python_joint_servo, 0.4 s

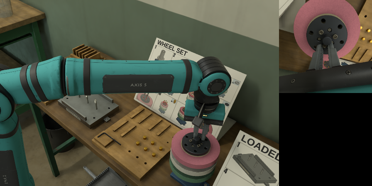R joints 57 2 93 0 85 -71, 399 -520 1007, 0 0 -100, -24 97 0, 13. Base. Camera -211 -608 1644, 70 34 -62, 44 -90 0
arm.servo_j([0.995, 0.036, 1.616, 0.001, 1.484, -1.239])
arm.gripper.move(0.013)
base.move(0.000, 0.000, 0.000)

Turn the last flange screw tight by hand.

arm.servo_j([1.000, 0.040, 1.610, 0.006, 1.485, -0.840])
arm.gripper.move(0.008)
